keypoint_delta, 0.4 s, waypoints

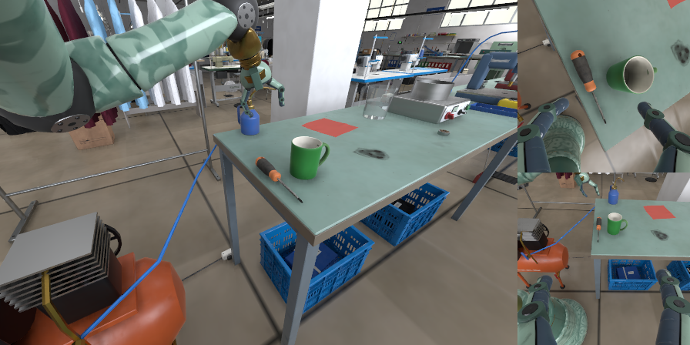R 298 -25 32, -40 51 76, 85 -9 52, 83, tips 0 -50 96, 0 49 97. L 15 113 431, 28 88 39, 95 -32 4, 58, tips 0 34 96, 0 -34 97. Camera 1159, 0 54 84, 100 0 0

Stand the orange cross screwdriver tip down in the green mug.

R500500500501500499501500500 L527592532445522521452509449t500500500i500500500
